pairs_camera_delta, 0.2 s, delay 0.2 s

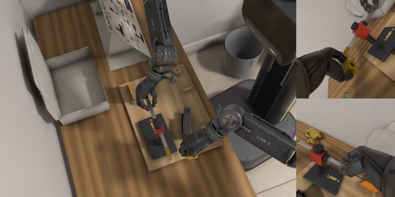R 6 27 1231, 21 73 65, -93 35 -9, 10, tips 13 27 105, 20 49 106, 5 50 105, -8 34 56, -18 33 50. L 143 176 1146, -6 68 73, 98 -11 18, 29, tips 13 -17 104, 19 -58 105, 5 -59 105, -8 -35 47, -18 -34 43. Base. Camera 1289, -7 -46 -89

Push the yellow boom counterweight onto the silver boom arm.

R: position x=+0 y=+3 z=-1 rotation rx=-0.4 ry=-0.2 rz=+0.2 grip=-10 thumb thumb_x=+1 thumb_y=+12 thumb_z=-4 index index_x=-1 index_y=-8 index_z=-2 middle middle_x=+0 middle_y=-5 middle_z=-2 ring ring_x=+0 ring_y=+0 ring_z=-1 little little_x=+0 little_y=+0 little_z=-1 | L: position x=-52 y=+51 z=-25 rotation rx=-1.0 ry=-4.3 rz=-9.3 grip=-15 thumb thumb_x=+1 thumb_y=-22 thumb_z=-6 index index_x=+0 index_y=+9 index_z=-3 middle middle_x=+0 middle_y=+10 middle_z=-4 ring ring_x=+0 ring_y=+0 ring_z=+0 little little_x=+0 little_y=+0 little_z=+0 | base forward=+0 left=+0 turn_left=+0.0
